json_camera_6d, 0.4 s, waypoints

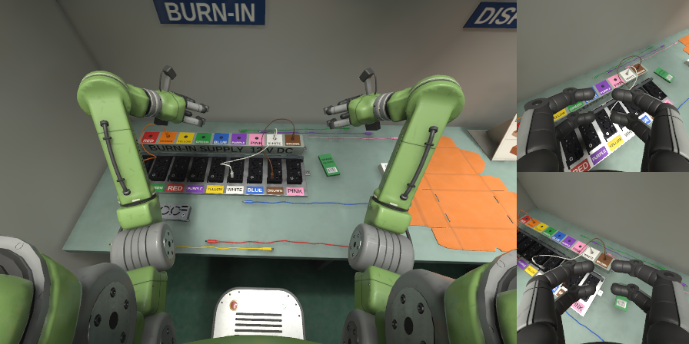R 225 -174 610, -39 -18 90, 86 -42 29, 21, tips 18 -18 130, 18 19 131, -18 18 130, -18 -18 130. L -180 -182 615, 42 -16 89, 84 45 -31, 21, tips 19 18 131, 18 -18 130, -18 -18 130, -18 18 130. Base. Camera 714, 0 -57 -82
{"right": {"position": [0.225, -0.174, 0.610], "rotation": [-0.324, -0.892, -0.314, 0.863, -0.415, 0.288], "gripper": 0.021, "thumb": [0.018, -0.018, 0.130], "index": [0.018, 0.019, 0.131], "middle": [-0.018, 0.018, 0.130], "ring": [-0.018, -0.018, 0.130]}, "left": {"position": [-0.180, -0.182, 0.615], "rotation": [0.350, -0.878, -0.327, 0.835, 0.451, -0.315], "gripper": 0.021, "thumb": [0.019, 0.018, 0.131], "index": [0.018, -0.018, 0.130], "middle": [-0.018, -0.018, 0.130], "ring": [-0.018, 0.018, 0.130]}, "base": [0.000, 0.000, 0.000]}

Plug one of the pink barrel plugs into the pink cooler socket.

{"right": {"position": [0.226, -0.176, 0.615], "rotation": [-0.324, -0.894, -0.310, 0.863, -0.413, 0.291], "gripper": 0.021, "thumb": [0.018, -0.018, 0.131], "index": [0.018, 0.019, 0.131], "middle": [-0.018, 0.018, 0.130], "ring": [-0.018, -0.018, 0.130]}, "left": {"position": [-0.179, -0.184, 0.619], "rotation": [0.352, -0.879, -0.323, 0.835, 0.450, -0.316], "gripper": 0.020, "thumb": [0.018, 0.019, 0.131], "index": [0.018, -0.018, 0.130], "middle": [-0.018, -0.018, 0.130], "ring": [-0.018, 0.018, 0.130]}, "base": [0.067, -0.021, 0.002]}
